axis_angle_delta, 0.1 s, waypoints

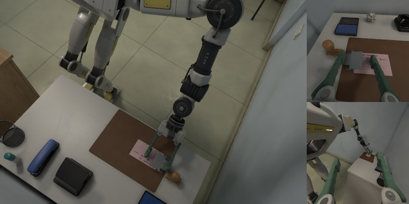R 483 -109 313, -37 93 -7, 85 37 37, 124. L 455 715 31, 75 7 -65, -2 -99 -13, 84. Camera 673 699 961, -42 -13 -90, -50 86 11

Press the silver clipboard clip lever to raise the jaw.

right position: 0.1 0.2 0.0; rotation: -0.96 0.18 0.20 0.1
left position: -0.2 -0.4 0.5; rotation: -0.93 0.37 -0.03 2.8; gripper: 8.4
